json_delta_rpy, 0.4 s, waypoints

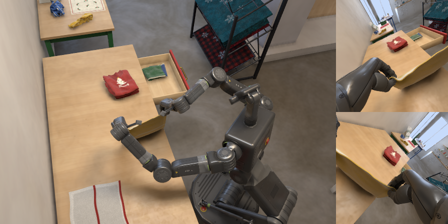R 500 149 997, 5 -3 -100, 94 -33 6, 0, tips 16 42 123, 21 56 125, 4 53 124, -13 50 122, -28 52 110. L 611 366 992, -3 -26 -96, -85 51 -11, 0, tips 15 -43 123, 22 -54 126, 4 -56 125, -13 -49 122, -27 -51 110. Base. Camera -77 1065 2383, 32 -53 -78, -81 -58 6

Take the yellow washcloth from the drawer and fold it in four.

{"right": {"position": {"x": -84.1, "y": 43.2, "z": -94.5}, "rotation": {"roll": 2.1, "pitch": 5.7, "yaw": 0.4}, "thumb": {"thumb_x": 1.8, "thumb_y": 15.2, "thumb_z": -6.3}, "index": {"index_x": -0.8, "index_y": -11.2, "index_z": -4.3}, "middle": {"middle_x": -0.4, "middle_y": -3.4, "middle_z": -1.5}, "ring": {"ring_x": 0.0, "ring_y": 0.8, "ring_z": 0.0}, "little": {"little_x": -0.1, "little_y": 0.8, "little_z": 0.0}}, "left": {"position": {"x": -85.0, "y": 43.1, "z": -94.6}, "rotation": {"roll": 3.1, "pitch": 5.4, "yaw": 0.4}, "thumb": {"thumb_x": 2.3, "thumb_y": -15.6, "thumb_z": -6.6}, "index": {"index_x": -1.6, "index_y": 12.6, "index_z": -5.0}, "middle": {"middle_x": 0.1, "middle_y": 4.0, "middle_z": -2.1}, "ring": {"ring_x": 0.0, "ring_y": 0.1, "ring_z": 0.0}, "little": {"little_x": 0.1, "little_y": 0.0, "little_z": 0.0}}, "base": {"forward": 0.1, "left": -0.2, "turn_left": 0.0}}
